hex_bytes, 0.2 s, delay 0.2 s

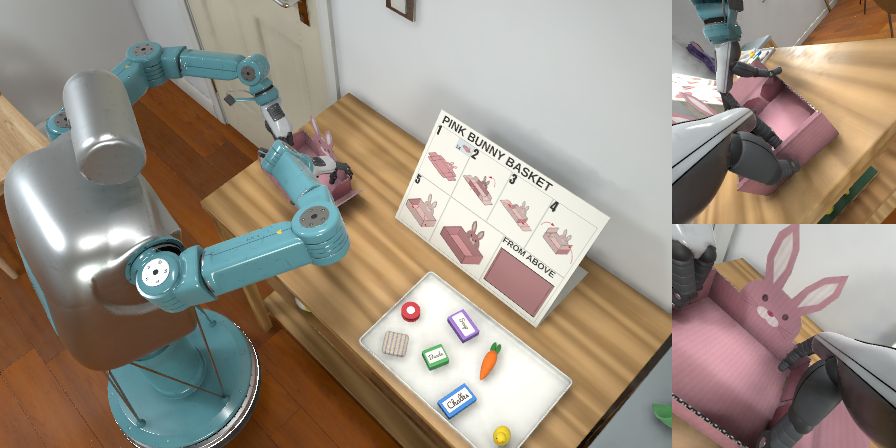R -139 1227 943, -3 100 -2, 81 4 58, 96, tips 13 -38 105, 21 80 125, 2 122 122. L -245 1238 1091, 2 100 0, -58 1 82, 0, tips 19 -41 124, 17 -59 123, 7 -45 60. Base. Camera 1268, -7 83 56, 100 8 0

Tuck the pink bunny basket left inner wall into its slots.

8008008008008008000008008008008008008008008008008007FD82B800800800FFF80181980A800800800800800800800800800
